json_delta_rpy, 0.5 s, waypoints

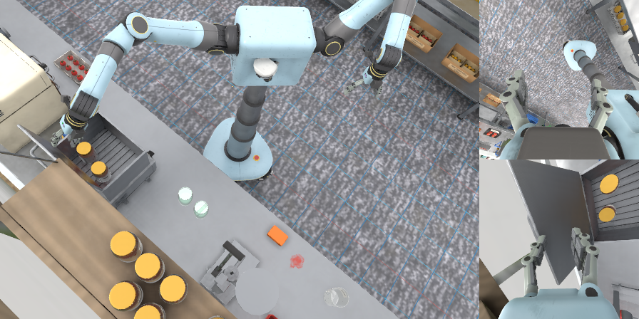R 429 -801 523, 15 -52 -84, -38 76 -53, 46. L 266 331 559, 0 0 -100, 0 -100 0, 104. Camera 994 -391 1718, -36 16 -92, 10 99 13

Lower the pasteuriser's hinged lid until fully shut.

{"right": {"position": {"x": 18.0, "y": -16.1, "z": 21.2}, "rotation": {"roll": -2.0, "pitch": 8.5, "yaw": 13.0}}, "left": {"position": {"x": 0.0, "y": -0.1, "z": 0.1}, "rotation": {"roll": -0.3, "pitch": 0.4, "yaw": 0.0}}}
